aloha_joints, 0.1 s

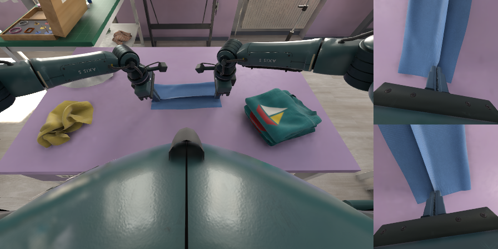R joints 86 26 -107 80 -99 66 -33, 547 -128 839, 15 0 -99, 99 1 15, 2. L joints 76 36 -94 86 -98 61 -39, 531 123 840, 14 -26 -96, -99 -2 -14, 2. Torso joints 396. Base. Head 0 57. Camera 99 0 1310, 54 0 -84, 0 -100 0
[1.327, 0.624, -1.632, 1.503, -1.705, 1.062, -0.685, 0.02, 1.492, 0.454, -1.862, 1.397, -1.722, 1.154, -0.572, 0.02, 0.396, 0.000, 0.000, 0.000, -0.001, 1.000]

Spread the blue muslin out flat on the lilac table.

[1.325, 0.572, -1.613, 1.384, -1.583, 1.146, -0.791, 0.00, 1.473, 0.405, -1.833, 1.266, -1.599, 1.233, -0.696, 0.01, 0.396, 0.000, 0.000, 0.000, -0.001, 0.999]
